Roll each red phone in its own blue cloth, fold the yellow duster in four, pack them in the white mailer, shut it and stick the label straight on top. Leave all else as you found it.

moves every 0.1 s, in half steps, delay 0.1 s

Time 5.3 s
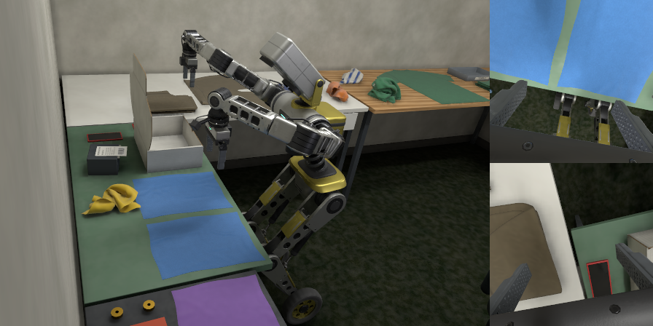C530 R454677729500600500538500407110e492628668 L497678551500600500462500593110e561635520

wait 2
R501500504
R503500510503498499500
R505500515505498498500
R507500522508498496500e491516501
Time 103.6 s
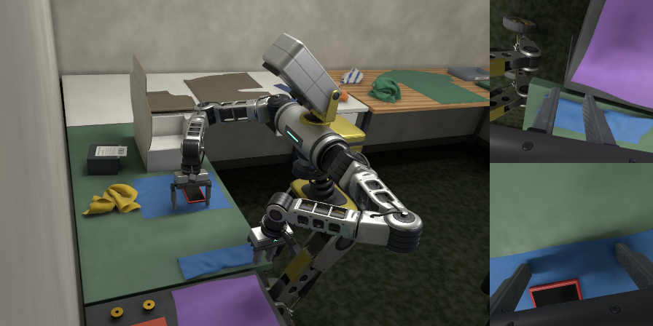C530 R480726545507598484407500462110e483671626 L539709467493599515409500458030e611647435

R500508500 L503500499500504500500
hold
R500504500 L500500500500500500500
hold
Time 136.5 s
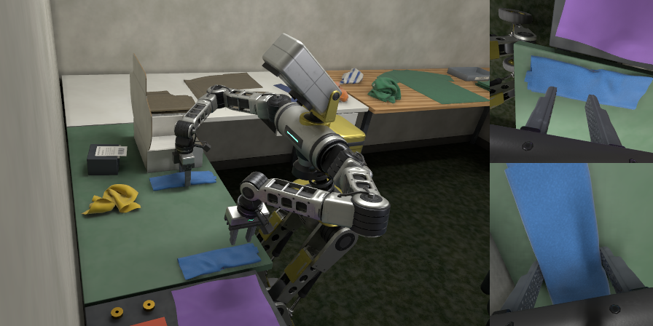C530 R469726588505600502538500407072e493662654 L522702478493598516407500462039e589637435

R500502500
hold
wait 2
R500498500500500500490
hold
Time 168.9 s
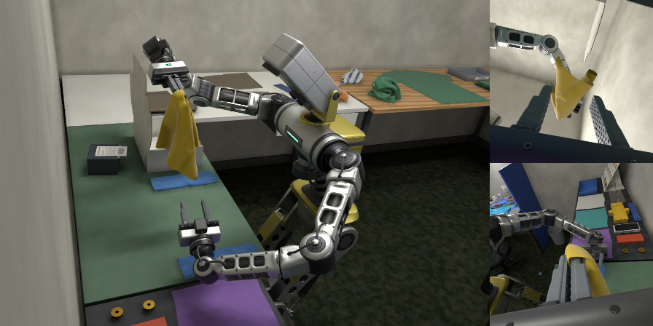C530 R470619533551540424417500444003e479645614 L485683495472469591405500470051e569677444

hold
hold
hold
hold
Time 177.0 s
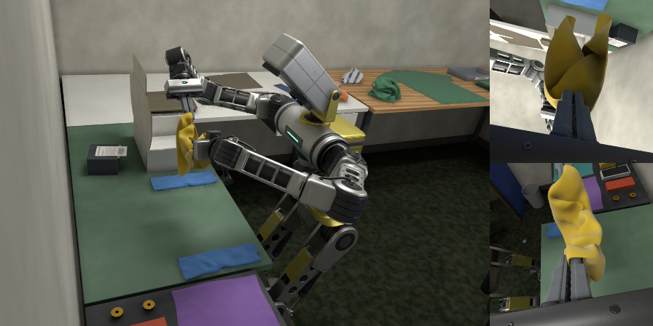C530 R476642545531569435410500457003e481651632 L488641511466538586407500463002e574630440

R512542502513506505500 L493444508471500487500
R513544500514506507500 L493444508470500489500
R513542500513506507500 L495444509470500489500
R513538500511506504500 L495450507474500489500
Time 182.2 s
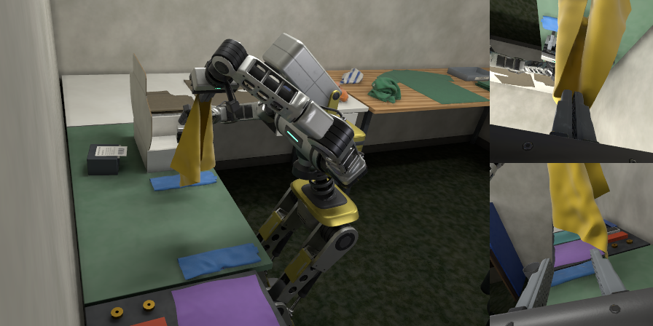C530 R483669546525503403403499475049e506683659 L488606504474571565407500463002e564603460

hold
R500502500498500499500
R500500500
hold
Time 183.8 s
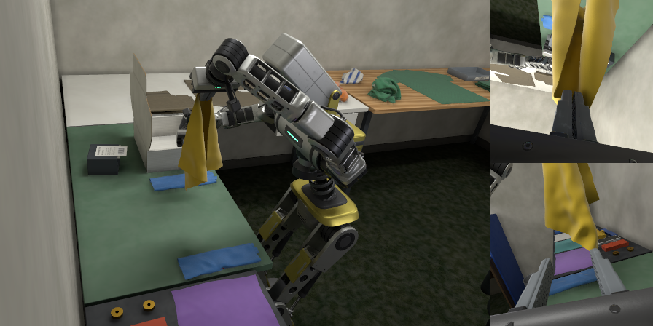C530 R483670546524497403403500476049e508686658 L488605503474571566407500463002e564603460

hold
hold
hold
hold
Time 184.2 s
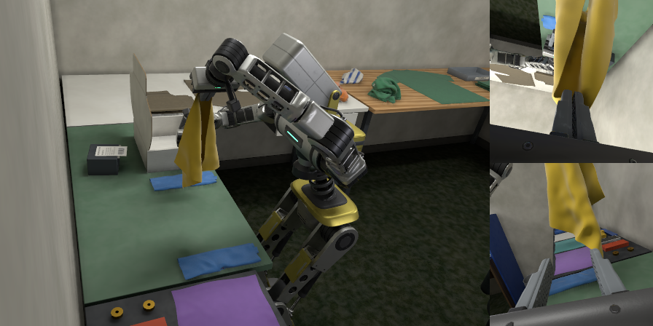C530 R483670546524497403403500476049e508686658 L488605503474571566407500463002e564603460

hold
hold
hold
hold
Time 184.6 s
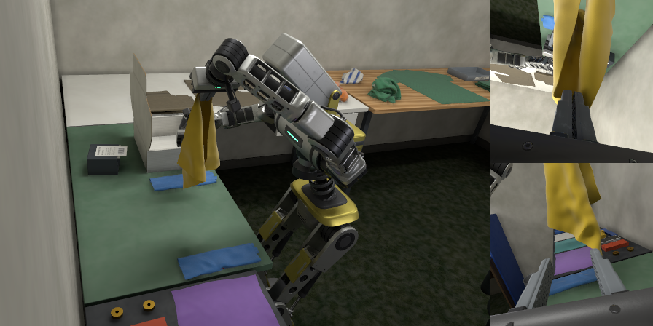C530 R483670546524497403403500476049e508686658 L488605503474571566407500463002e564603460

hold
hold
hold
hold
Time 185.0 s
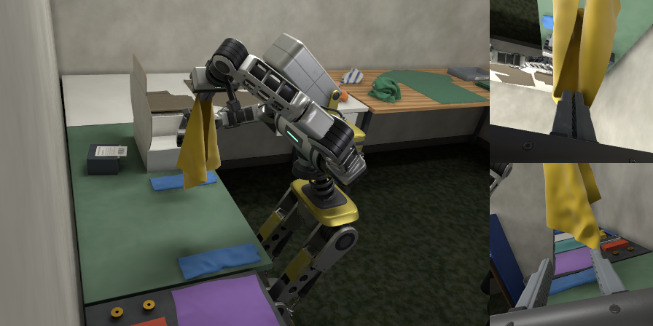C530 R483670546524497403403500476049e508686658 L488605503474571566407500463002e564603460

hold
hold
hold
hold
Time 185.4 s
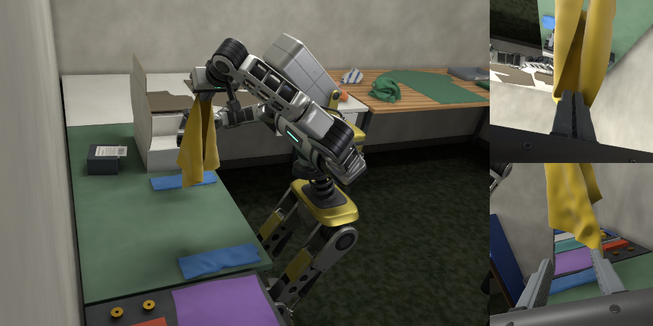C530 R483670546524497403403500476049e508686658 L488605503474571566407500463002e564603460

hold
hold
hold
hold
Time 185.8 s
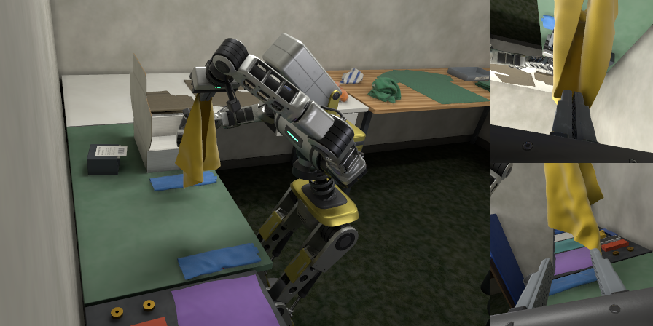C530 R483670546524497403403500476049e508686658 L488605503474571566407500463002e564603460

hold
hold
hold
hold
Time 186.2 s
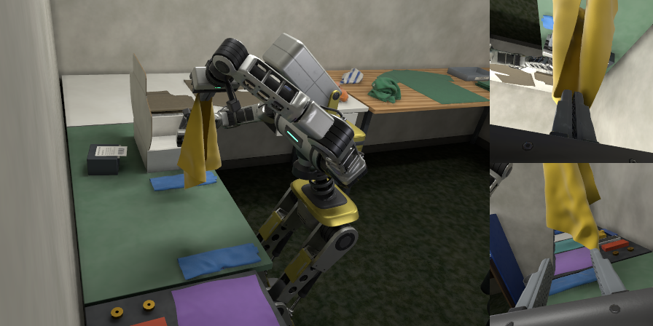C530 R483670546524497403403500476049e508686658 L488605503474571566407500463002e564603460

hold
hold
hold
hold
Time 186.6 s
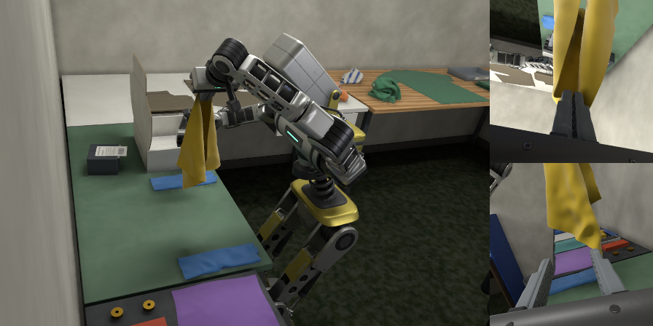C530 R483670546524497403403500476049e508686658 L488605503474571566407500463002e564603460

hold
hold
hold
hold
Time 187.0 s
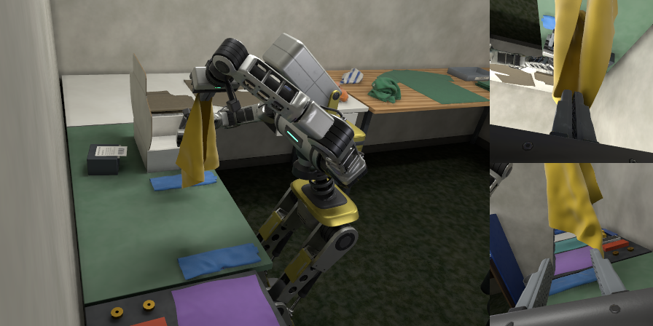C530 R483670546524497403403500476049e508686658 L488605503474571566407500463002e564603460

hold
hold
hold
hold
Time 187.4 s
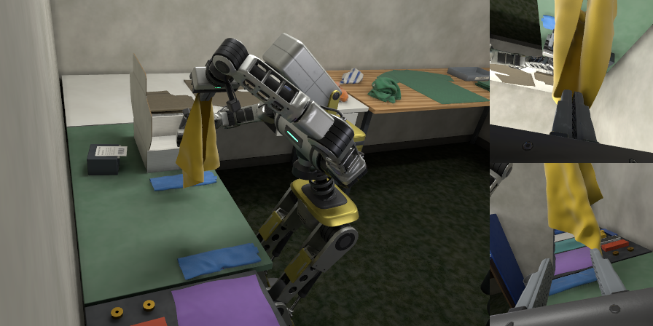C530 R483670546524497403403500476049e508686658 L488605503474571566407500463002e564603460

hold
hold
hold
hold
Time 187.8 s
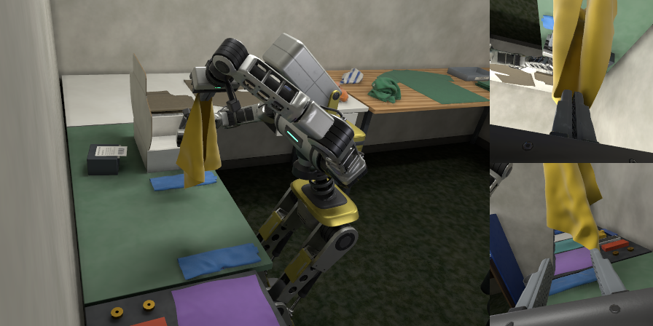C530 R483670546524497403403500476049e508686658 L488605503474571566407500463002e564603460

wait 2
R497498497500496500500 L504500499
R493494491500492500500 L509500499500502500500
R485490484500486500500 L517502500500506500500
R478486479502480501500 L525504501500510500500
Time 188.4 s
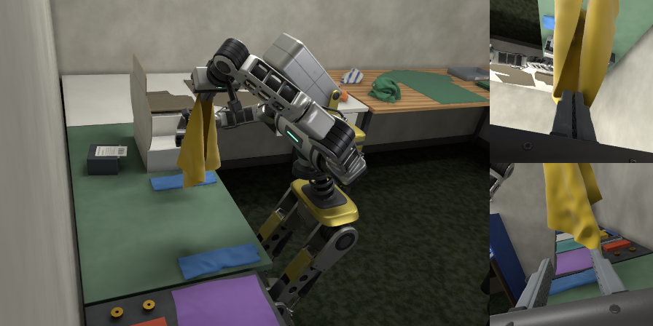C530 R482669545527497404404500473049e507687656 L489605503474571566407500463002e564603460

R471482473502474501500 L532504501500512500500
R467478467502470501500 L538506501500512500500
R465478466502468501500 L540506501500514500500
R465478466502470501500 L538506501500514500500
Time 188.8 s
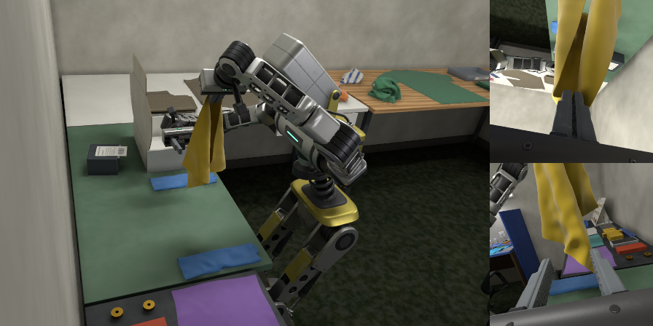C530 R476665539545498411411500455049e496687641 L495606503479571567404500471002e568604456

R470478466502472501500 L534504499500512500500
R479480465501476503500 L532504501500510500500e518502492
R493482461501482503500 L523504500500508500500e512500496
R503484461502490501497 L515502501500506500500e506500496
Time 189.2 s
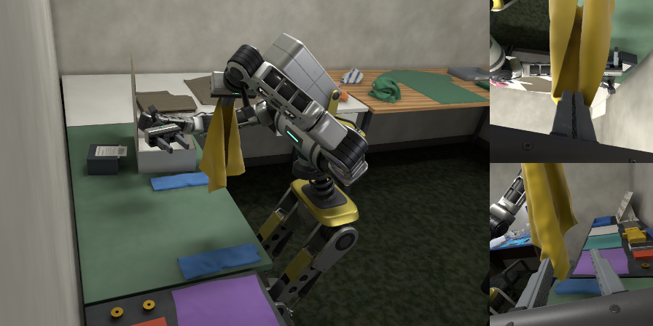C530 R469661532563499422422500437049e486681622 L503607503485571569402500479002e572606453

R512486460502496501497 L508500501
R519488460
R520490462500500500500
R518492468
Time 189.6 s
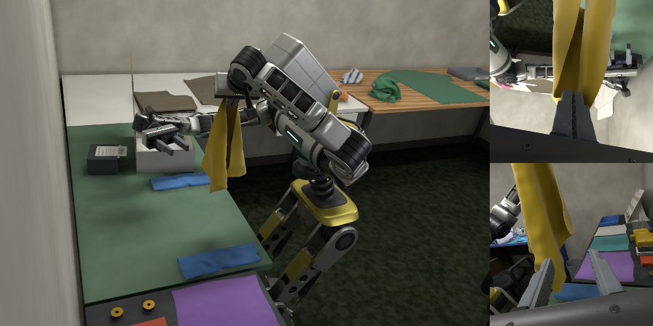C530 R472658523567500426426500433046e484678613 L505607503487571569402500482002e573606453

R512494479
R507496487
R502498494
hold
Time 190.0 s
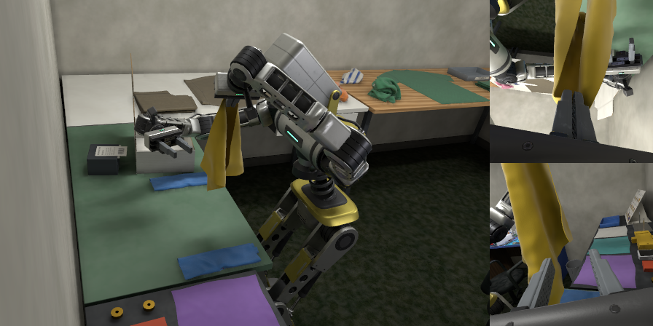C530 R474656518567500426426500433046e484678610 L505607503487571569402500482002e573606453

R500500500
hold
hold
hold
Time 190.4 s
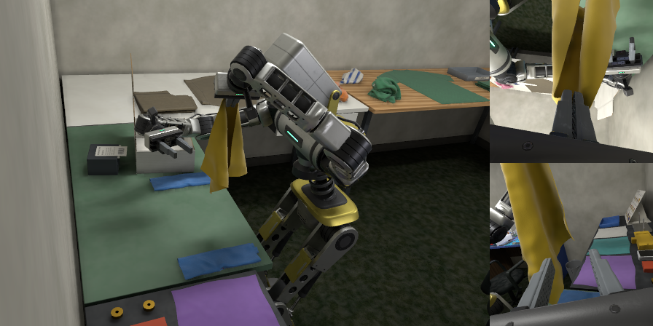C530 R475656518567500426426500433046e484678610 L505607503487571569402500482002e573606453

hold
hold
hold
hold
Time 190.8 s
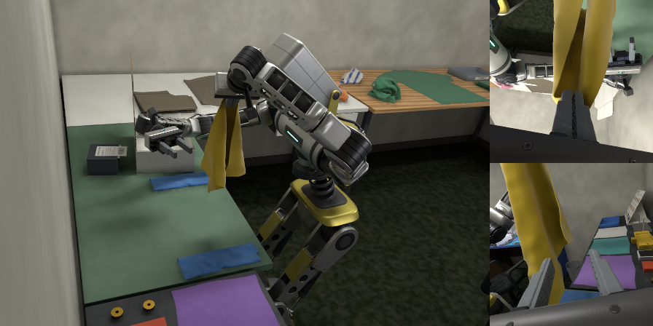C530 R475656518567500426426500433046e484678610 L505607503487571569402500482002e573606453

hold
hold
hold
hold
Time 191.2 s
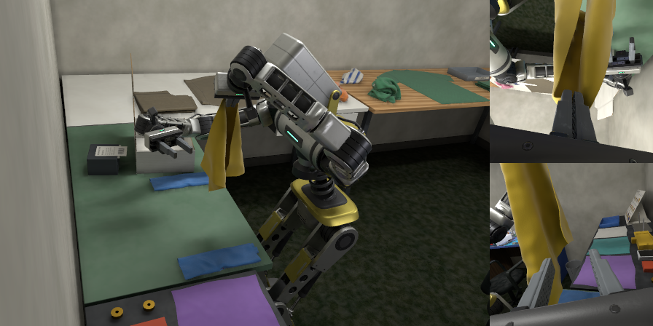C530 R475656518567500426426500433046e484678610 L505607503487571569402500482002e573606453

hold
hold
hold
hold
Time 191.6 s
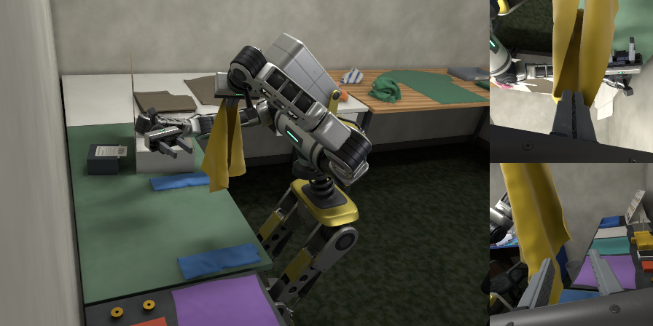C530 R475656518567500426426500433046e484678610 L505607503487571569402500482002e573606453

hold
hold
hold
hold
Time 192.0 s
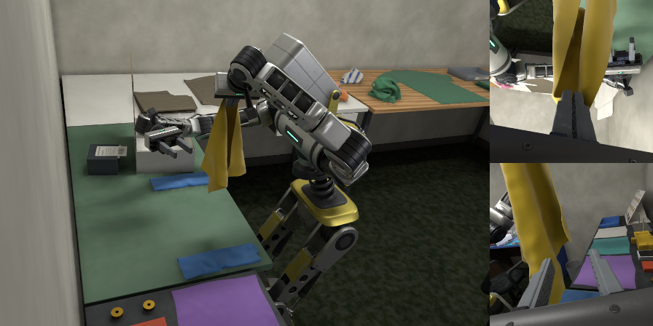C530 R475656518567500426426500433046e484678610 L505607503487571569402500482002e573606453

hold
hold
hold
hold
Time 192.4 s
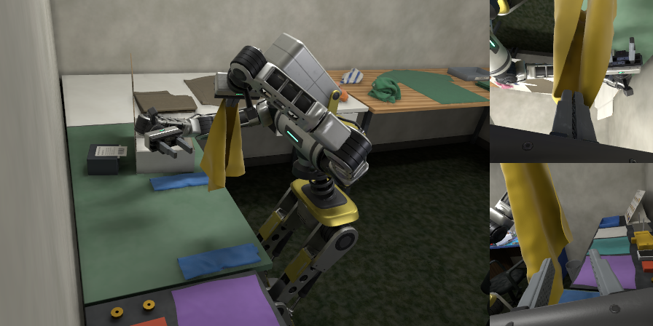C530 R475656518567500426426500433046e484678610 L505607503487571569402500482002e573606453

hold
R506500496
R512498489498502499497
R522498480
R528498474499502497500
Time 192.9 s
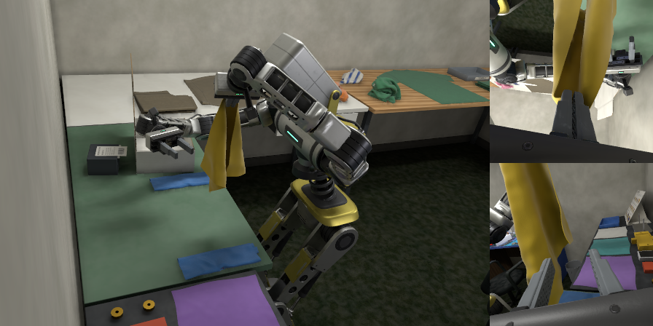C530 R476656517567500426426500433043e484678610 L505607503487571569402500482002e573606453

R534498470497504497500
R537498468497504497500
R532498469
R527500471498502499497
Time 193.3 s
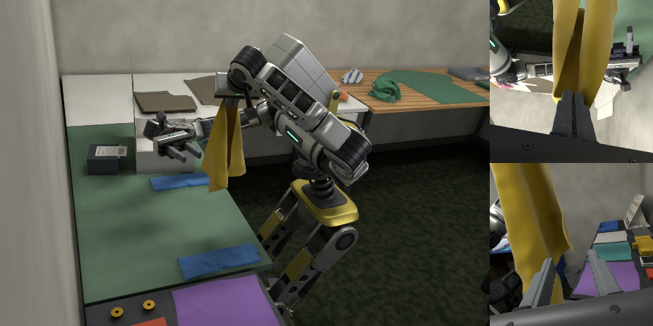C530 R483655510565497424424500435043e485681608 L505607503487571569402500482002e573606453

R524500475
R521500476
R519498477
R517498481
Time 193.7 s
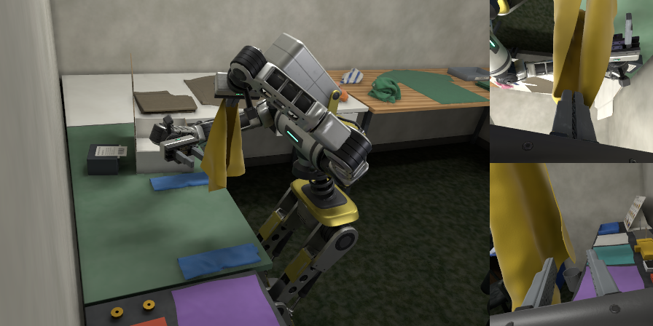C530 R488655504564496424423500436040e486683605 L505607504487571569402500482002e573606453

R513498488
R507500492
R504500495
R501500498
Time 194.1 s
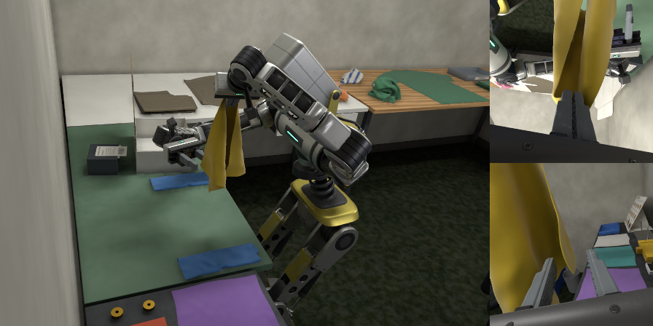C530 R491655501564496424423500436040e486683603 L505607503487571569402500482002e573606453

hold
hold
hold
hold
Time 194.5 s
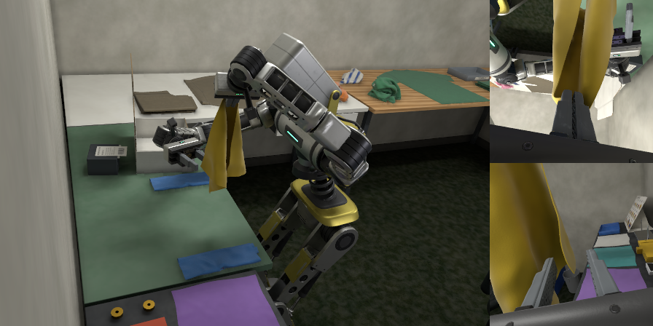C530 R491655501564496423423500436040e486683603 L505607503487571569402500482002e573606453

hold
hold
R500500500500500500494
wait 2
R500500500500500500494
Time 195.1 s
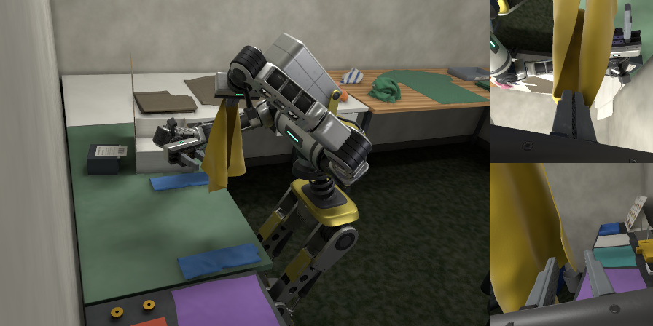C530 R491655501564496423423500436034e486683603 L505607503487571569402500482002e573606453

hold
hold
R500500500500500500494
hold
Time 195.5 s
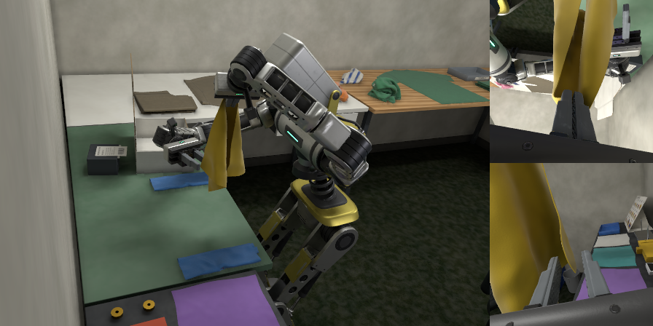C530 R491655501564496423423500436028e486683603 L505607503487571569402500482002e573606453

R500500500500500500494
hold
R500500500500500500495
hold
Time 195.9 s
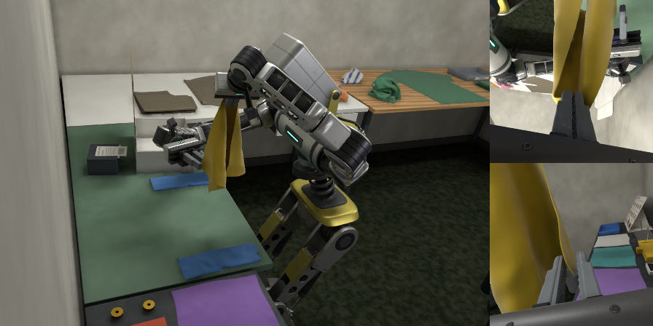C530 R491655501564496423423500436016e486683603 L505607503487571569402500482002e573606453

hold
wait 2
R500500500500500500497
hold
hold
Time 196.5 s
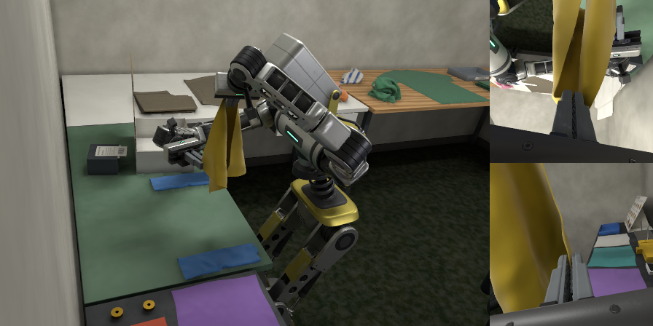C530 R491655501564496423423500436005e486683603 L505607503487571569402500482002e573606453

R500500500500500500497
hold
hold
hold
hold
R500500500500500500504
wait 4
R498500506504500501500 L499506497
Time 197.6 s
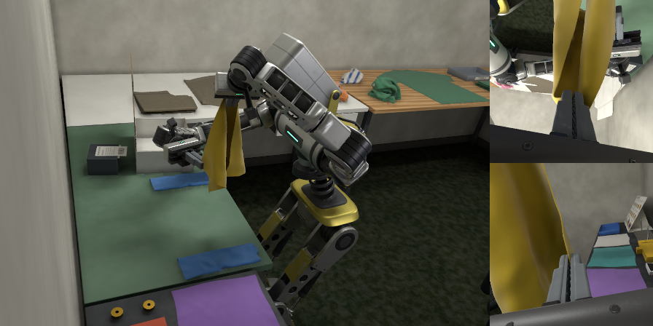C530 R491655501564496423423500436002e486683603 L505607503487571569402500482002e573606453

R494502511507502505500 L496512494498500499500
R488502521512504508500e485474531 L493522491496498499500
R485502531517506512500e482466538 L489532488494496498500
R480500539522508516500 L488540485492496497500
